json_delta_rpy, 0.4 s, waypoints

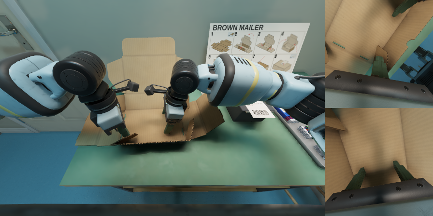R 473 -14 17, -1 21 -98, 100 7 0, 80. L 396 120 62, -13 -18 -97, -88 -43 20, 0. Base. Head 0 50. Camera 225 0 389, 65 0 -76, 0 -100 0

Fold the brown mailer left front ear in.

{"right": {"position": {"x": -1.0, "y": -0.1, "z": -4.0}, "rotation": {"roll": 0.0, "pitch": -0.3, "yaw": -0.2}}, "left": {"position": {"x": -2.0, "y": -2.0, "z": -2.0}, "rotation": {"roll": -0.2, "pitch": -0.1, "yaw": 0.1}}, "base": {"forward": 0.0, "left": 0.2, "turn_left": 0.0}}
